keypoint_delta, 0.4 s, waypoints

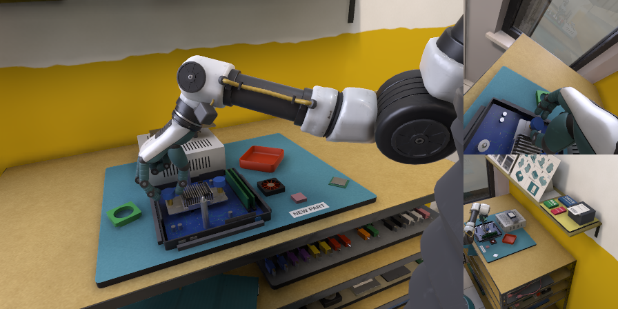R -144 288 472, 0 100 0, -98 0 -17, 27, tips 15 26 124, 24 68 125, 6 67 124, -10 42 58, -22 41 52. Base. Camera 356, -3 42 91, 100 7 0

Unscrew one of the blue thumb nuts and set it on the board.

R499501500493500459507500541t500500500i500501500m500501501r500498506l501499505 B500500500
